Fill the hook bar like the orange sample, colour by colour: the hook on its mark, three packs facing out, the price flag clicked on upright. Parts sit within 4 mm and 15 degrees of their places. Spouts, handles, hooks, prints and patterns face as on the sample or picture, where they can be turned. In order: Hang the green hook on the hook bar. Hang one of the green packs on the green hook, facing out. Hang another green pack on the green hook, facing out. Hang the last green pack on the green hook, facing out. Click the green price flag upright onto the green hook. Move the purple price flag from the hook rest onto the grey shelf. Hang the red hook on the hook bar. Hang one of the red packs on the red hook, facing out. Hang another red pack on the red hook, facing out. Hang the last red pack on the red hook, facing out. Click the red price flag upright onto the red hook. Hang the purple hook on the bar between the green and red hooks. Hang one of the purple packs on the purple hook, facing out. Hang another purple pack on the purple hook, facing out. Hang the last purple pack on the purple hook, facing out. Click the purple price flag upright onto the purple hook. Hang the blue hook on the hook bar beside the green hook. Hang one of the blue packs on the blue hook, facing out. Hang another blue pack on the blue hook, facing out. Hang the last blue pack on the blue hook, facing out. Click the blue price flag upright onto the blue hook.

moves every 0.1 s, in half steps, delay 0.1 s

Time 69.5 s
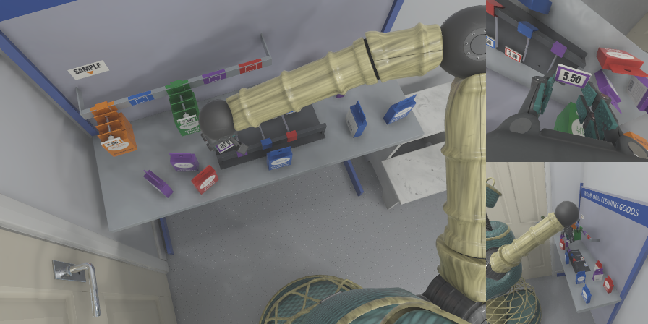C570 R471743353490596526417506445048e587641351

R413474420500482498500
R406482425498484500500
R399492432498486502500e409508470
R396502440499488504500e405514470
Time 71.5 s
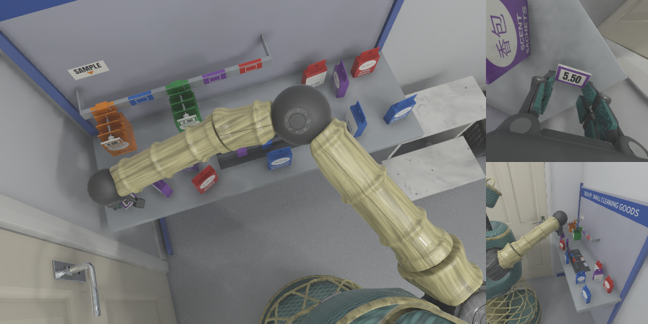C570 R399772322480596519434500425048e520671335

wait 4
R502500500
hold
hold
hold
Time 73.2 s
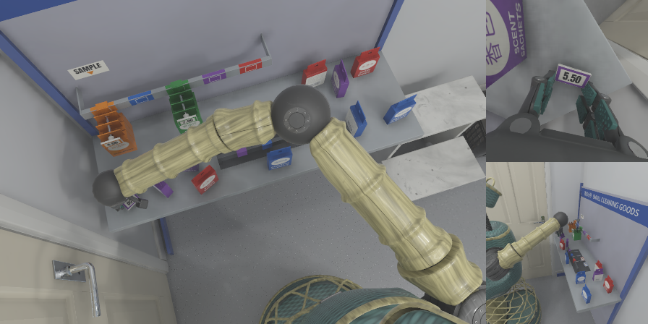C570 R399776322478596518435499424048e521673336

R500500500
hold
hold
hold
hold
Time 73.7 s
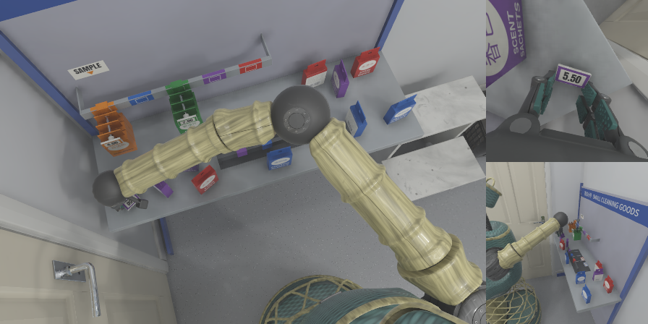C570 R399776322478596518435499424048e520674336

hold
R500500500500500500514
hold
hold
hold
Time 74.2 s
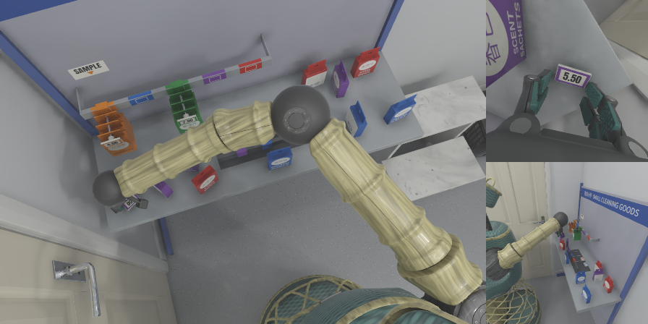C570 R399776322478596518435499424062e520674336

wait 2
R507478497
R511454492
R522426487500504500500
R533408483498506500500
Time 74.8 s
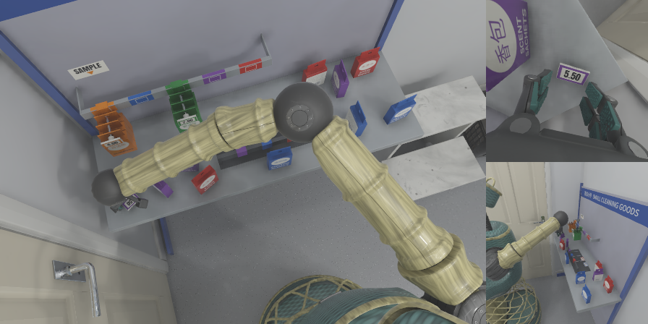C570 R401772321478596518435499424062e522671336

R549400485494512499500e554432506
R568402490490518499500e567432512
R587414501486522498500e584438523
R603432511484524496500
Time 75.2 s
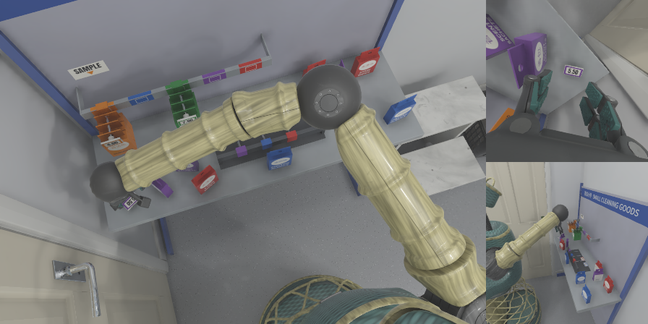C570 R411751318479596517428497431062e534656337

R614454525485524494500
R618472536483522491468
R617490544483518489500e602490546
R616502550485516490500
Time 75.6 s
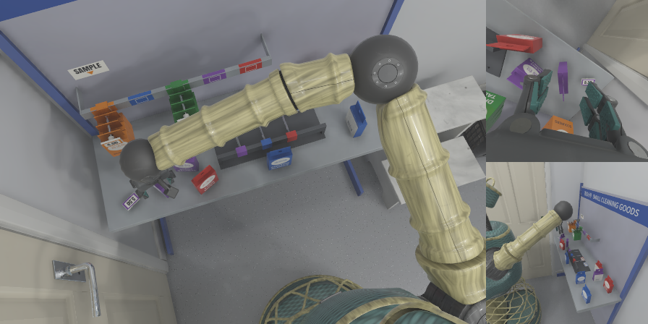C570 R435740323485598509417492445061e556648346

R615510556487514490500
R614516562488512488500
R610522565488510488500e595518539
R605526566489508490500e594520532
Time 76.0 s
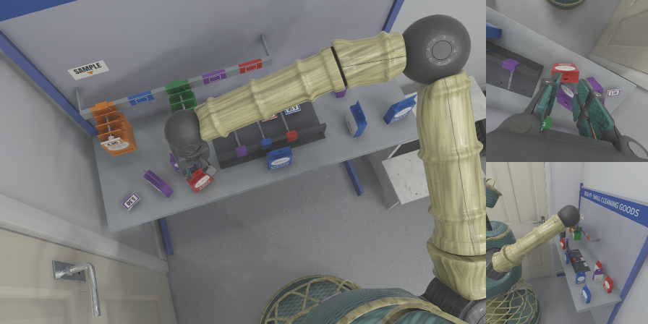C570 R460741334492600501411493455030e578649355

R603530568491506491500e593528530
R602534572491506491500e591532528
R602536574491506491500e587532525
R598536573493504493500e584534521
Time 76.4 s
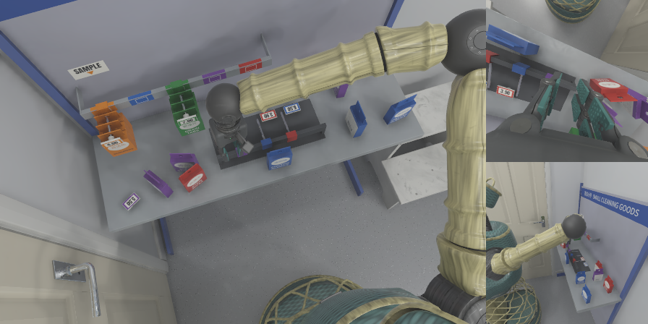C570 R483747349497600494409495460030e599655362

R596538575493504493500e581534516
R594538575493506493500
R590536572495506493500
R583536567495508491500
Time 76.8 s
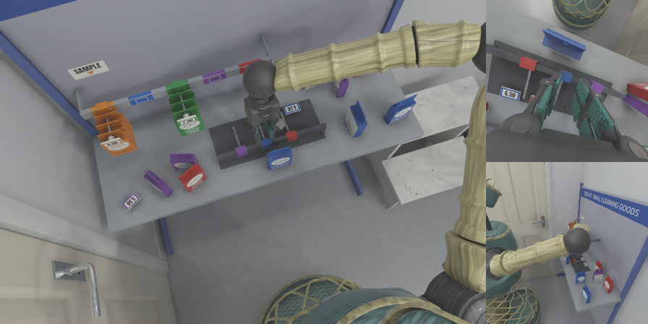C570 R504755366501599488407497464030e618662365

R565526552497508493500
R545518535499506496500
R522508515
hold
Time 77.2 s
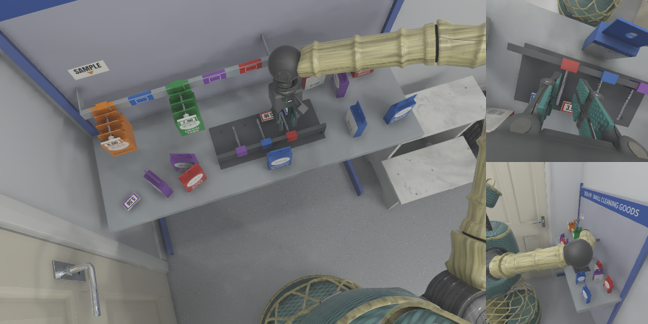C570 R519761377504599484405499469030e630668366

hold
hold
R500500500
hold
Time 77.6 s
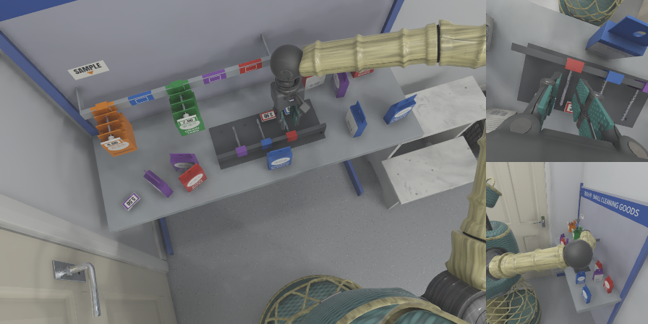C570 R520762378505599485405500469030e630668366

hold
hold
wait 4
R499516496500500500488
R499534492
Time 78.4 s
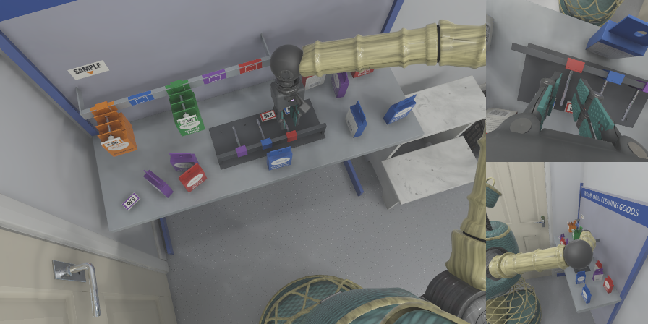C570 R520762378505599485405500469030e630668366

R501542492500500498500
R503538494
R501524496
R501510496
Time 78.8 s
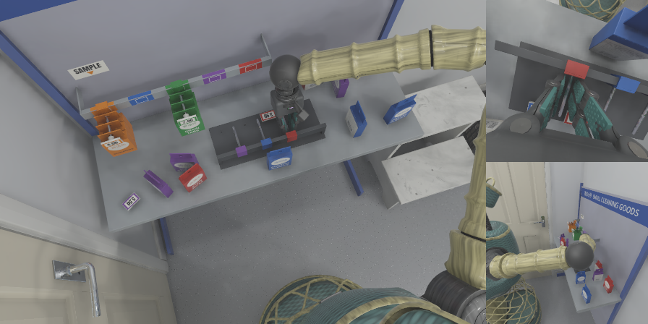C570 R520771376506599485405501469018e628671368

R500502498
hold
R498500500500500500482
hold
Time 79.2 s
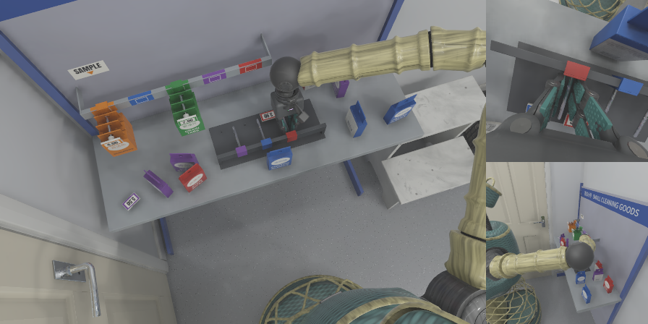C570 R520771376506599485405501469018e628672368

hold
hold
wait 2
R500478500
R500456500
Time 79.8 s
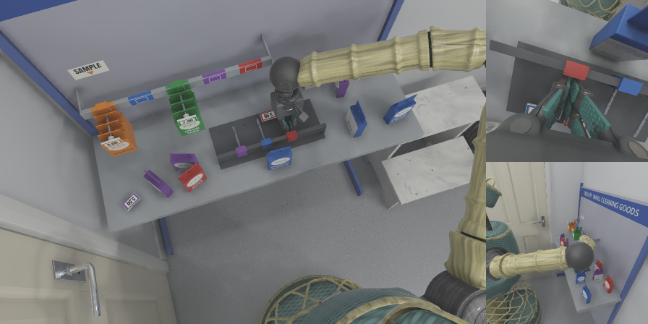C570 R520772376506599485405501469004e628672368

R498442500500506500500
R496436499502518498500
R494432501505542495500
R488430502507566491500e488438472
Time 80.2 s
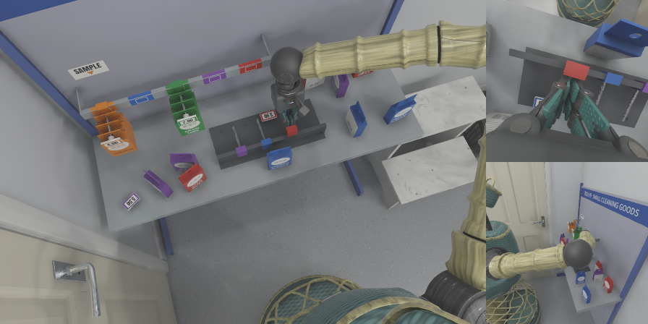C570 R520760376505599485403501475004e630667366

R483430504507578491500e481432467
R483430504509582491500
R483432506509586491500
R481434505509586493500
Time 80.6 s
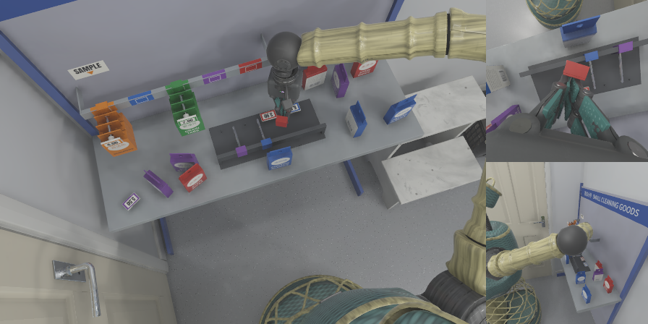C570 R517745377504599489405508530004e627653359

R479438503509586495500
R479440503511586496500e475432454
R477440505510586498500e469430449
R475444504512586500500e470434447
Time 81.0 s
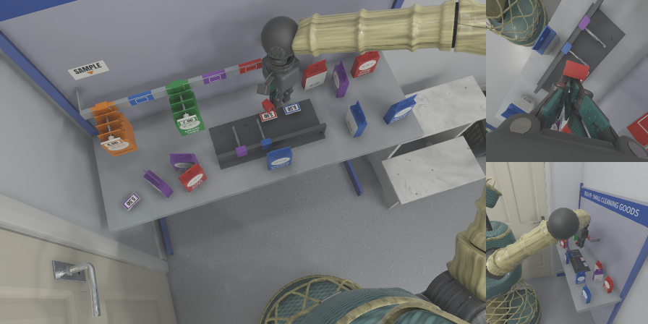C570 R513731378503600494444507583004e622638350

R477450507512588502500e468438445
R476452509511588506500e464440442
R474458510511588508500e462444444
R474468510509588507500e456448443
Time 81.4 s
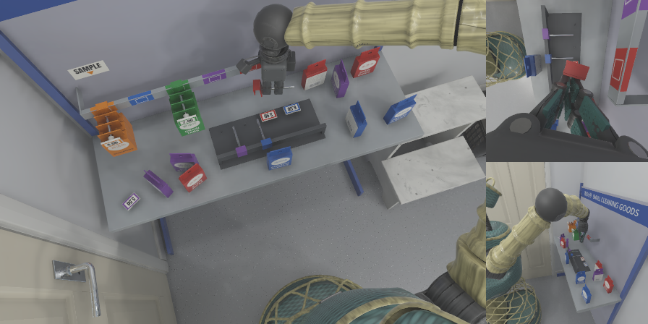C570 R507720380500600501508499600004e614624338

R474478514507588509500e449454446
R475484519507586509500e450464454
R475490520505584509500e471492490
R477496519502578510500e488510514
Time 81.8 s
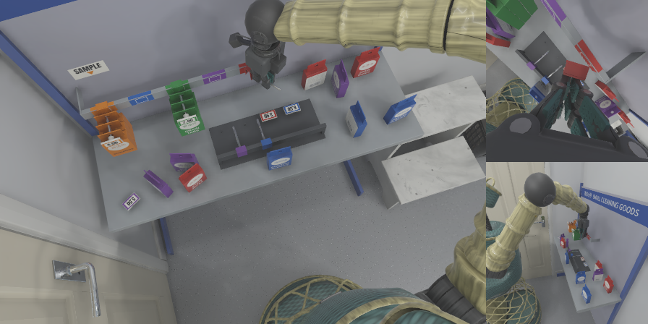C570 R502714383497600509568496573004e604615326

R483500518501562508500e495514518
R486500510501542506500e500512516
R491500503502520502500e500508510
R498500500500506502500
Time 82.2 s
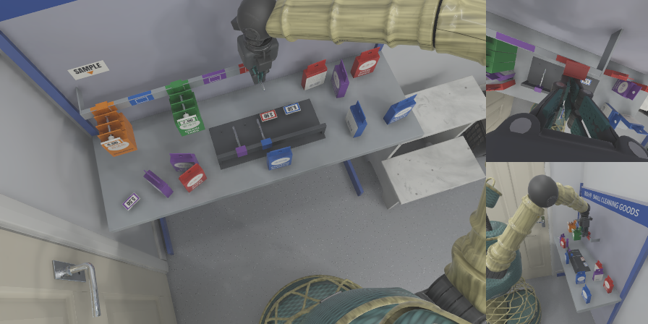C570 R497714387496599512594500534004e602617330

hold
R500498500500500500500
hold
hold
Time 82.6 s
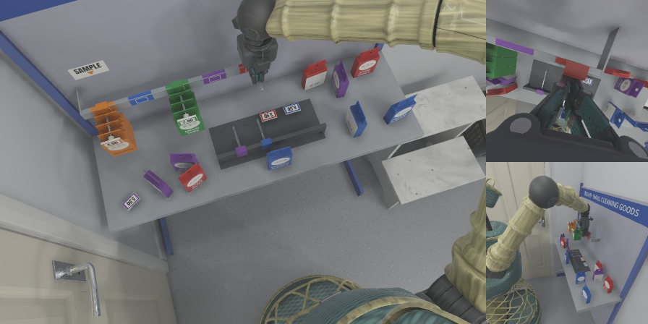C570 R497714387496599512595501531004e602618330

hold
hold
R500500500
R498504500
